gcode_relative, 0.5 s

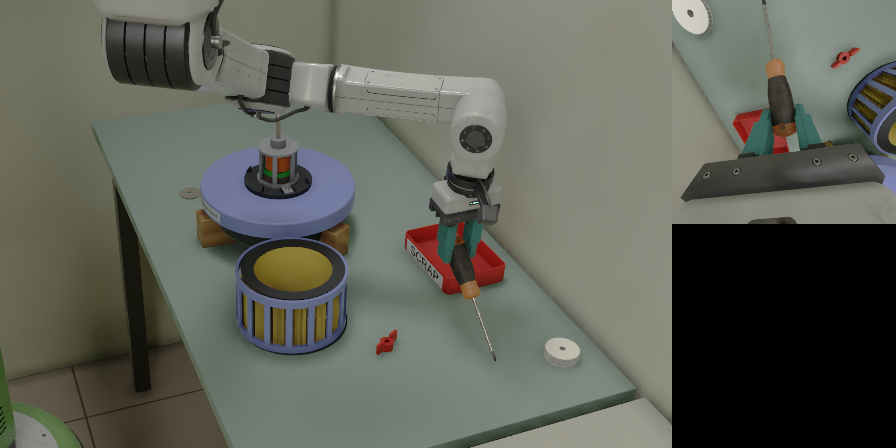R 663 312 136, -5 7 -100, -81 -59 0, 32. Base. Camera 760 -981 998, -18 82 -54, 97 24 3

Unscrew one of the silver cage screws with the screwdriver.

G91 G1 X27.2 Y10.3 Z39.0 A23.3 B15.7 C-14.0 S20.2
